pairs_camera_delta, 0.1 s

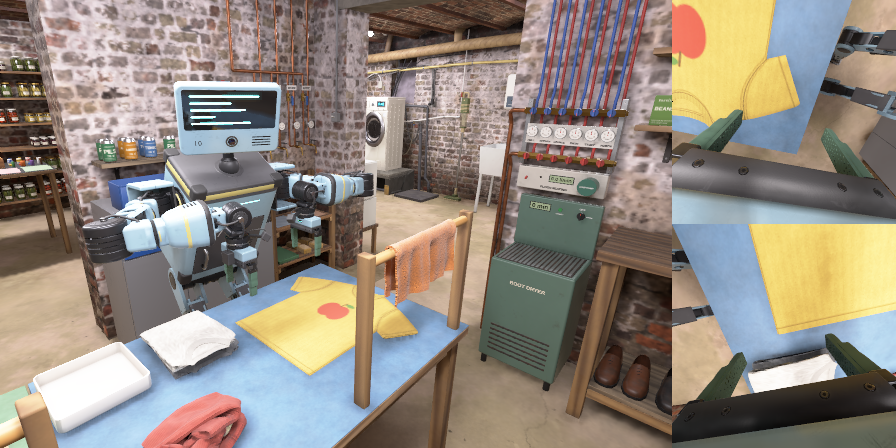R -276 176 1128, -1 95 31, 73 22 -65, 110. L -108 86 1398, -1 95 31, -73 -22 65, 110. Base. Camera 1478, 1 -95 -32

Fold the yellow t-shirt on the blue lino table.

R: position x=+1 y=+12 z=+3 grip=-20 | L: position x=-1 y=+11 z=+4 rotation rx=-0.1 ry=+0.0 rz=+0.0 grip=-20
